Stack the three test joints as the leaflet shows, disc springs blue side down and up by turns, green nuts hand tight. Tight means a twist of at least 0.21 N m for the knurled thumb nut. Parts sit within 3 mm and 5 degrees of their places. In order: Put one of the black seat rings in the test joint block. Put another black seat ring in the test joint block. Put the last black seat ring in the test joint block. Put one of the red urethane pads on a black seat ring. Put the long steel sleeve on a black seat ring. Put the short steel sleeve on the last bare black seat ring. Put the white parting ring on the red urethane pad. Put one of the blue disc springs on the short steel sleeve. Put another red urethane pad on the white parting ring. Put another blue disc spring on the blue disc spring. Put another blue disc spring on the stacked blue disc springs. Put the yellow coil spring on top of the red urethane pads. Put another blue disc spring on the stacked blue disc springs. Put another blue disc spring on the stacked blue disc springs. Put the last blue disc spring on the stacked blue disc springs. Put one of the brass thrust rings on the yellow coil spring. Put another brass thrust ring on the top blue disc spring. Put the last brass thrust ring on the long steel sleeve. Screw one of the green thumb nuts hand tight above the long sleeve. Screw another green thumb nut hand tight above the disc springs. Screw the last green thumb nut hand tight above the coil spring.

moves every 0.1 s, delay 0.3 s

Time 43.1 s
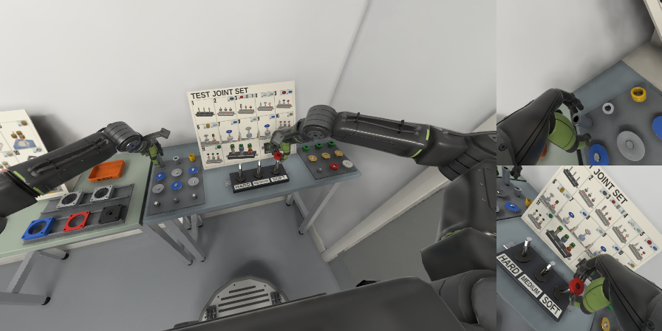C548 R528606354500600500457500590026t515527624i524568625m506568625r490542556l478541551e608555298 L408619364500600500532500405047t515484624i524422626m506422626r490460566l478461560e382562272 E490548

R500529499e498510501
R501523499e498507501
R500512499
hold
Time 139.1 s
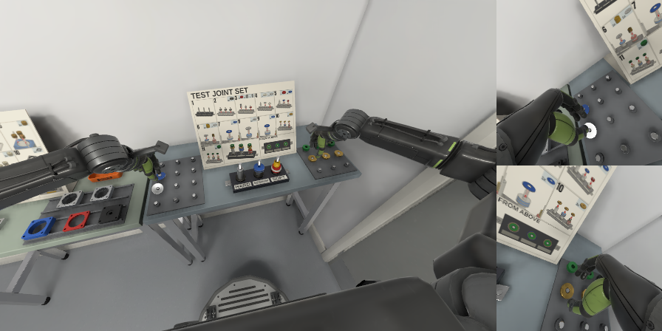C548 R569614372500600500502500600046t515516624i523577625m506578625r490540566l479539560e616557287 L421607335500600500532500405009t515467624i524445626m506442625r490460566l479461560e373553258 E490548

Lt500507500i500490500m500490500
Lt500519500i500479500m500478500
Li501477500m500478500
Li499483499
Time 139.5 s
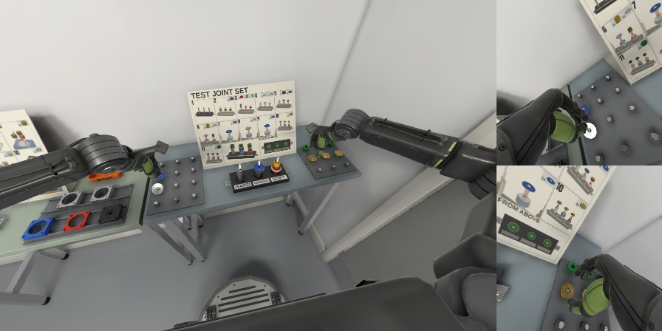C548 R569614372500600500502500600046t515516624i523577625m506578625r490540566l479539560e616557287 L421607335500600500532500405003t515464624i524448626m506445625r490460566l479461560e373553258 E490548

hold
hold
hold
hold
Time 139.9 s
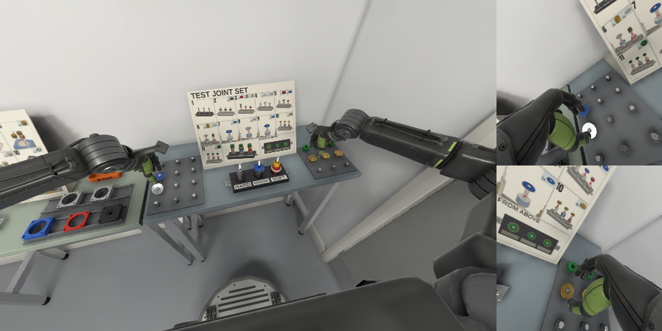C548 R569614372500600500502500600046t515516624i523577625m506578625r490540566l479539560e616557287 L421607335500600500532500405043t515482624i524424625m506424625r490460566l479461560e373553258 E490548

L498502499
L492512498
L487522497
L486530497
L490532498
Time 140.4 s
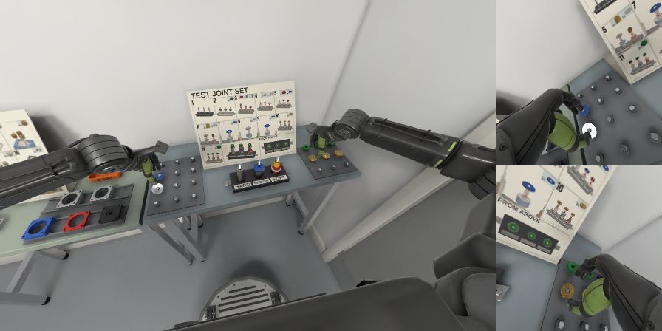C548 R569614372500600500502500600046t515516624i523577625m506578625r490540566l479539560e616557287 L420608335500600500532500405044t515483624i523423625m506424625r490460566l479461560e372554257 E490548

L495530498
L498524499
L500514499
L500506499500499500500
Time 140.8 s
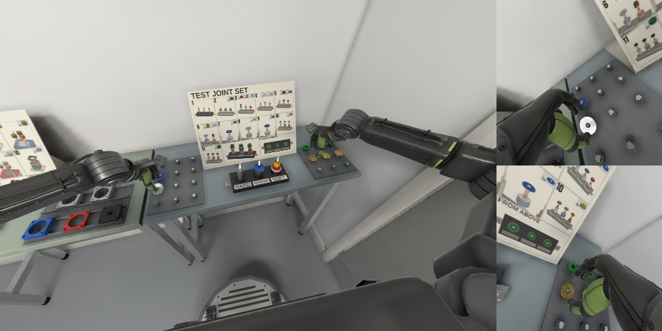C548 R569614372500600500502500600046t515516624i523577625m506578625r490540566l479539560e617557287 L415621334500600500532500405044t515483624i523423625m506424625r490460566l479461560e372559255 E490548

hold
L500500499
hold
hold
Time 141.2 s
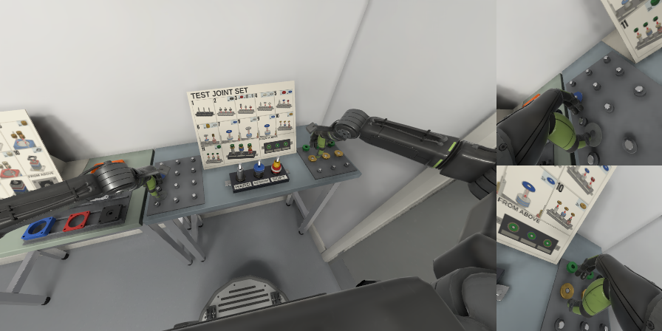C548 R569614372500600500502500600046t515516624i523577625m506578625r490540566l479539560e616557287 L415627334500600500532500405045t515483624i523423625m506424625r490460566l479461560e372561255 E490548

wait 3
L500495499t500503501i500497500m500497500
L500490499t500504501e499493500
L499483499t500503500
L500481499500502500500
L501484498500508500500
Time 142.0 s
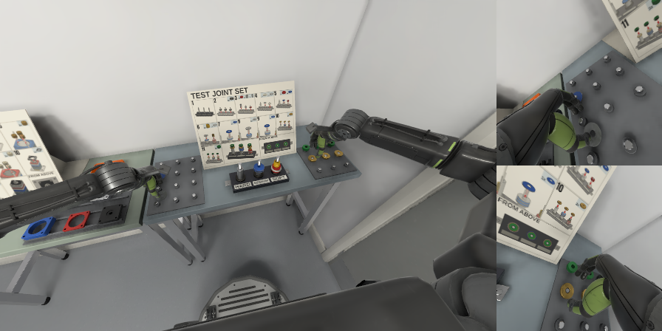C548 R569614372500600500502500600046t515516624i523577625m506578625r490540566l479539560e616557287 L415626334500600500532500405047t515484625i523422625m506422625r490460566l479461560e372560256 E490548

L501490497500514500500
L502493496500517500500
L503493496501518500500
L503491495501518500500
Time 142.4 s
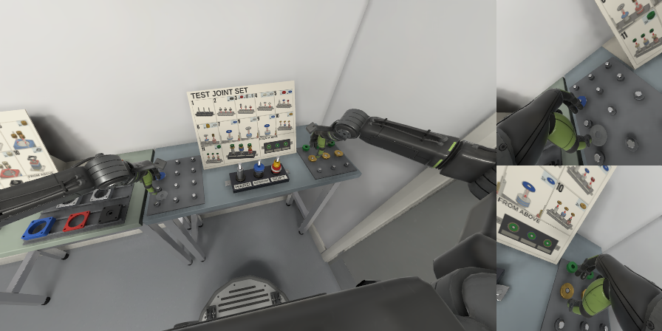C548 R569614372500600500502500600046t515516624i523577625m506578625r490540566l479539560e616557287 L415619334500600500525500403051t515486624i523421625m506421625r490460566l479461560e370557253 E490548

L503491495500518500500t500499500
L503491495500518499500
L503491495500518499500
L502491495500518500500
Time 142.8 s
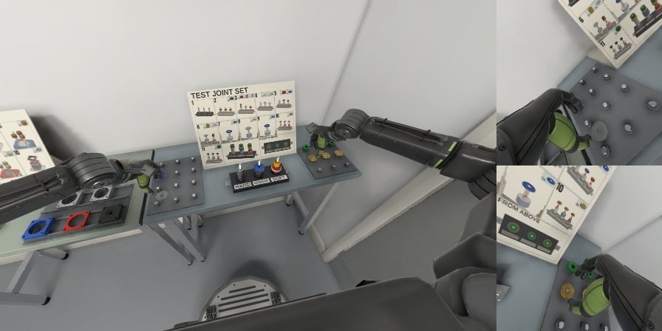C548 R569614372500600500502500600046t515516624i523577625m506578625r490540566l479539560e617557287 L417616332499600500498500400051t515486624i523421625m506421625r490460566l479461560e369555248 E490548

L502492495500518500500
L503493496500518500500
L503493496500518500500e499495499
L502493496500518500500e500495501
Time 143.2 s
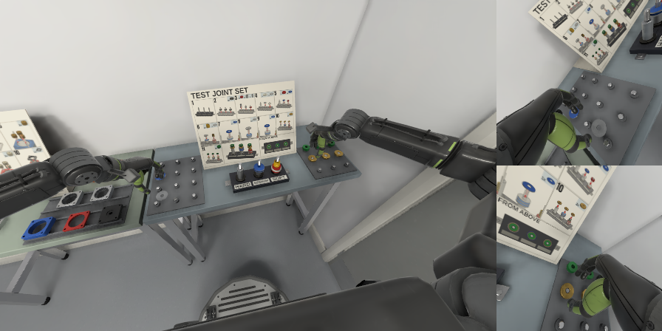C548 R569614372500600500502500600046t515516624i523577625m506578625r490540566l479539560e617557287 L418613331500600500471500404050t515485624i523421625m506421625r490460566l479461560e368554245 E490548

L501494496500518500500
L501496497500518500500
L502496498500518500500
L501496498500518500500
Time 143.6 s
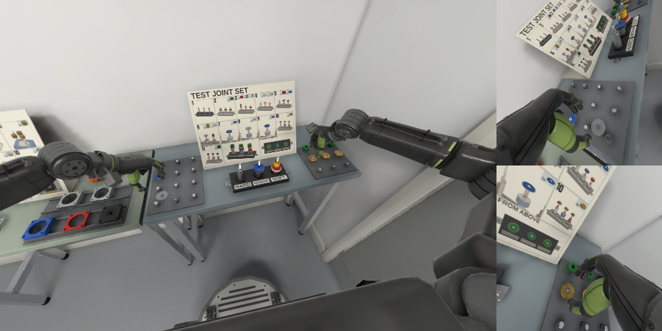C548 R569614372500600500502500600046t515516624i523577625m506578625r490540566l479539560e616557287 L419611329500600500447500415050t515485624i523421625m506421625r490460566l479461560e368552245 E490548

L501497498500517500500
R500499499 L501498498501511500500
L500499499
hold
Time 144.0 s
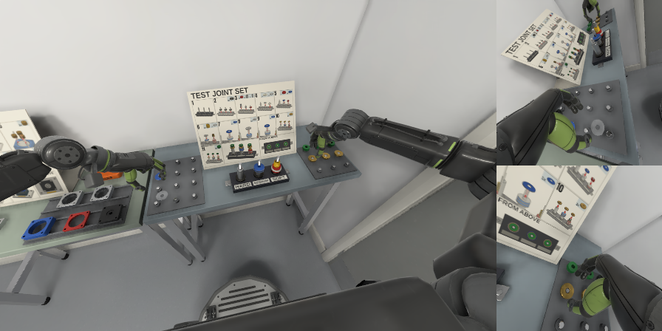C548 R569614372500600500502500600046t515516624i523577625m506578625r490540566l479539560e617557287 L420609329500600500426500433050t515485624i523421625m506421625r490460566l479461560e368553247 E490548

hold
hold
hold
hold
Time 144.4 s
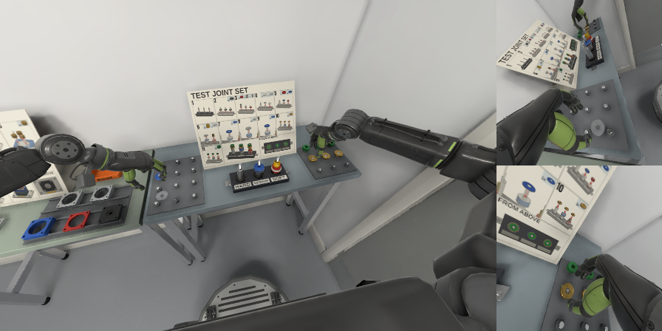C548 R569614372500600500502500600046t515516624i523577625m506578625r490540566l479539560e617557287 L420609328500600500422501438050t515485624i523421625m506421625r490460566l479461560e368554248 E490548

L500500498
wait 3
Lt500501500i500499500m500501500
Lt500507501i499492502m499511495
Lt500516501i496483501m499526480
Lt500522499i494480499m500532462
Lt500520498i494482497m501523458
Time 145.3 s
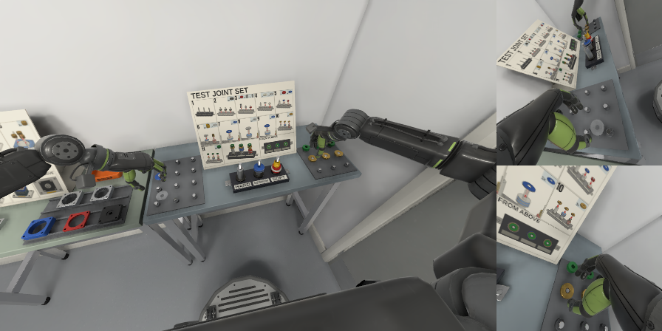C548 R569614372500600500502500600046t515516624i523577625m506578625r490540566l479539560e617557287 L420609328500600500422500437051t515487625i523418626m506423624r490460566l479461560e368554247 E490548

Li495490498m501510470
hold
Lm500501495
Lm500500498
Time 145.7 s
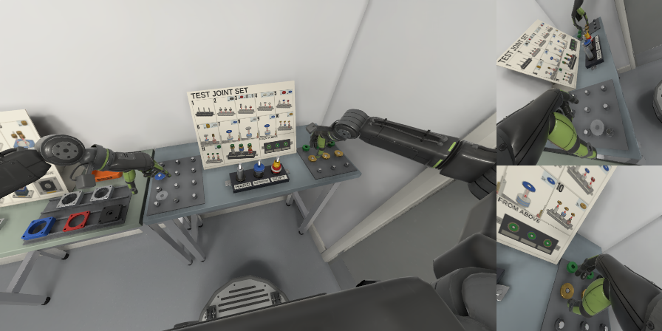C548 R569614372500600500502500600046t515516624i523577625m506578625r490540566l479539560e617557287 L420609328500600500422501437071t515511623i516395624m506456579r490460566l479461560e368554247 E490548

L500504499t500486501i500509501
L499515500t500484500i500512501
L499526500t500485498i500511500
L499530500t500490493
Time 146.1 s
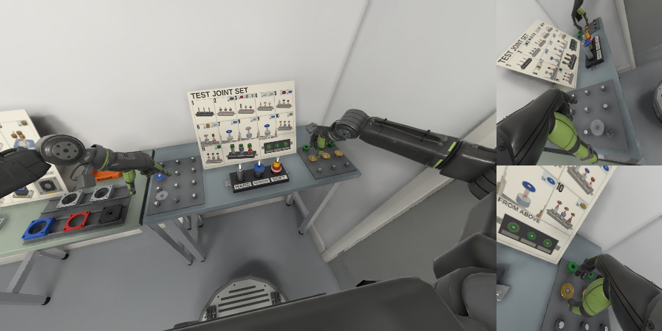C548 R569614372500600500502500600046t515516624i523577625m506578625r490540566l479539560e617557287 L420610328500600500422501437067t515509624i515399625m506456574r490460566l479461560e368554247 E490548

L499527499t501488485i500507489e502505505
L500516499500500500500t501491485i501512482e501501503
L500506500t501491497i501510496r500500499l500499499
L500502499t499502501i500499497
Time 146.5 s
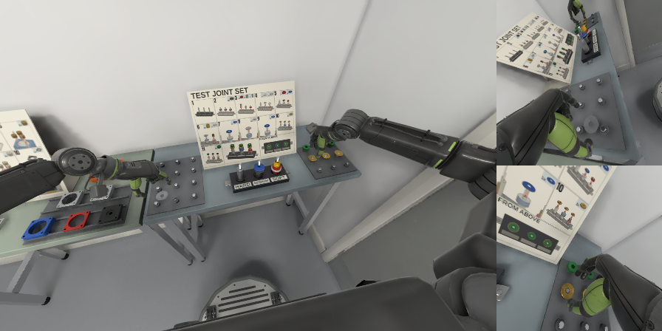C548 R569614372500600500502500600046t515516624i523577625m506578625r490540566l479539560e617557287 L419622328500600500422500438041t516490617i515412624m506456574r490460566l479461560e369557249 E490548

Lt499499499i500501499
Lt500489494i502514492m500500498r500500498l500500498
Lt502476491i504525489m500500497r500500497l500500497
Lt502475491i504524489m500500497
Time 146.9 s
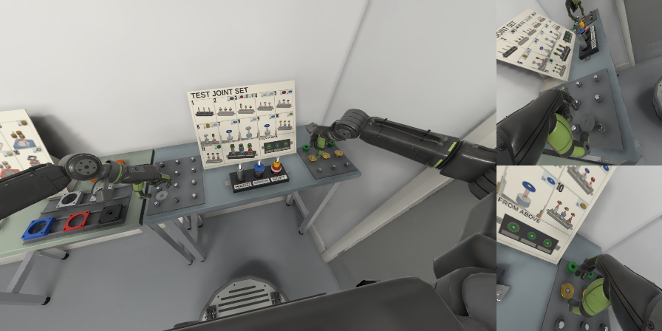C548 R569614372500600500502500600046t515516624i523577625m506578625r490540566l479539560e617557287 L419624329500600500422500438032t516485612i516420614m506456574r490460565l479461559e369557249 E490548

Lt500508500i499490499m500500502r500500502l500500502
Lt499520503i497479503m500500502r500500502l500500502
Lm500500502
Lm500500501r500500501l500500501
